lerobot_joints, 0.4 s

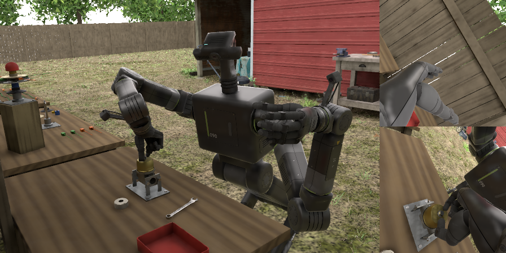R joints 125 4 -110 71 139 -115 -148, 441 -37 970, 1 0 -100, -86 -52 -1, 10, tips 17 30 106, 17 66 108, 6 43 74, -10 41 63, -22 40 57. L joints 46 34 42 126 64 -83 89, 449 399 1194, 65 -74 16, -76 -65 1, 96, tips 15 12 123, 21 -106 124, 4 -106 125, -13 -107 122, -28 -104 102. Torso joints 184. Base. Camera 1070 798 1378, -68 -68 -28, -70 71 -4
{"right_j1.pos": 125.0, "right_j2.pos": 4.1, "right_j3.pos": -109.6, "right_j4.pos": 70.9, "right_j5.pos": 138.7, "right_j6.pos": -114.7, "right_j7.pos": -147.6, "right_grip.pos": 10, "right_thumb_x.pos": 17.4, "right_thumb_y.pos": 30.3, "right_thumb_z.pos": 106.3, "right_index_x.pos": 17.3, "right_index_y.pos": 66.4, "right_index_z.pos": 108.1, "right_middle_x.pos": 5.8, "right_middle_y.pos": 43.3, "right_middle_z.pos": 73.7, "right_ring_x.pos": -9.8, "right_ring_y.pos": 41.2, "right_ring_z.pos": 63.3, "right_little_x.pos": -21.7, "right_little_y.pos": 39.8, "right_little_z.pos": 57.3, "left_j1.pos": 45.9, "left_j2.pos": 34.0, "left_j3.pos": 41.7, "left_j4.pos": 125.5, "left_j5.pos": 64.0, "left_j6.pos": -83.3, "left_j7.pos": 88.8, "left_grip.pos": 100, "left_thumb_x.pos": 15.0, "left_thumb_y.pos": 12.0, "left_thumb_z.pos": 123.1, "left_index_x.pos": 21.1, "left_index_y.pos": -105.6, "left_index_z.pos": 124.2, "left_middle_x.pos": 4.0, "left_middle_y.pos": -106.2, "left_middle_z.pos": 125.3, "left_ring_x.pos": -12.6, "left_ring_y.pos": -106.9, "left_ring_z.pos": 121.5, "left_little_x.pos": -28.2, "left_little_y.pos": -104.4, "left_little_z.pos": 102.2, "t1.pos": 184.4, "forward.pos": 0.0, "left.pos": 0.0, "turn_left.pos": 0.0}

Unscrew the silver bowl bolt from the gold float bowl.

{"right_j1.pos": 125.0, "right_j2.pos": 4.5, "right_j3.pos": -109.8, "right_j4.pos": 70.9, "right_j5.pos": 138.6, "right_j6.pos": -115.0, "right_j7.pos": -147.6, "right_grip.pos": 9, "right_thumb_x.pos": 16.9, "right_thumb_y.pos": 30.3, "right_thumb_z.pos": 106.2, "right_index_x.pos": 17.3, "right_index_y.pos": 63.4, "right_index_z.pos": 108.1, "right_middle_x.pos": 5.7, "right_middle_y.pos": 43.4, "right_middle_z.pos": 73.8, "right_ring_x.pos": -9.8, "right_ring_y.pos": 40.1, "right_ring_z.pos": 65.5, "right_little_x.pos": -21.6, "right_little_y.pos": 39.8, "right_little_z.pos": 58.6, "left_j1.pos": 46.0, "left_j2.pos": 34.0, "left_j3.pos": 41.5, "left_j4.pos": 125.5, "left_j5.pos": 63.9, "left_j6.pos": -83.2, "left_j7.pos": 88.9, "left_grip.pos": 100, "left_thumb_x.pos": 15.0, "left_thumb_y.pos": 11.9, "left_thumb_z.pos": 123.1, "left_index_x.pos": 21.1, "left_index_y.pos": -105.6, "left_index_z.pos": 124.2, "left_middle_x.pos": 4.0, "left_middle_y.pos": -106.2, "left_middle_z.pos": 125.3, "left_ring_x.pos": -12.6, "left_ring_y.pos": -106.9, "left_ring_z.pos": 121.5, "left_little_x.pos": -28.2, "left_little_y.pos": -104.4, "left_little_z.pos": 102.2, "t1.pos": 184.5, "forward.pos": -0.1, "left.pos": -0.1, "turn_left.pos": -0.1}
